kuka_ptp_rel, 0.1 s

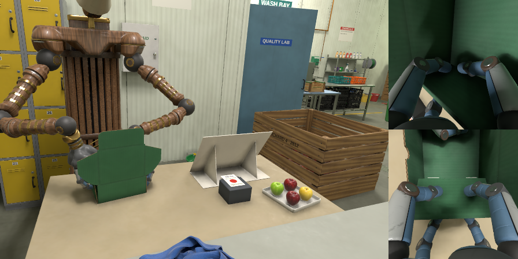R joints 45 52 -85 99 65 -83 89, 665 -73 81, 2 36 -93, 77 -60 -22, 70, tips 0 -43 179, 44 0 179, 0 46 179, -44 0 179. L joints 54 58 -117 113 7 -70 134, 692 149 30, 68 -1 -73, -44 -80 -40, 14, tips 0 26 175, 23 4 175, -1 -7 176, -15 2 173. Torso joints 379. Base. Camera 1842 -153 682, -86 42 -29, 42 91 5

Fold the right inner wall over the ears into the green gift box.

R: PTP_REL {A1 0.25, A2 -0.12, A3 -1.96, A4 2.12, A5 -5.49, A6 0.66, A7 3.20}
R: GRIP(64.0)
R: SET_thumb({thumb_x 0.0, thumb_y 1.1, thumb_z -0.9})
R: SET_index({index_x -6.2, index_y -0.2, index_z -1.9})
R: SET_middle({middle_x -0.3, middle_y -6.6, middle_z -0.8})
R: SET_ring({ring_x 5.9, ring_y 0.2, ring_z -0.9})
L: PTP_REL {A1 -0.01, A2 0.05, A3 0.06, A4 0.09, A5 0.08, A6 -0.07, A7 -0.03}
L: GRIP(0.4)
SET_torso({t1 -0.9})
